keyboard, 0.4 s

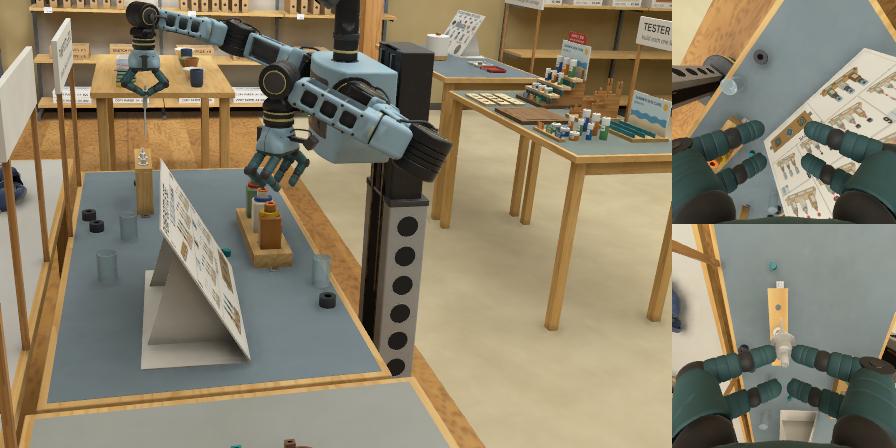R -497 438 2052, 0 100 -1, 97 1 25, 11, tips 19 -13 109, 19 14 109, -19 10 107, -19 -10 107. L -94 479 1439, 0 100 0, -56 0 -83, 33, tips 19 25 109, 19 -25 109, -19 -24 109, -19 25 109. Base. Camera 728, 2 35 94, 100 -5 0

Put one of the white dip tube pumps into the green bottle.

R> d97 r27 s58 x11
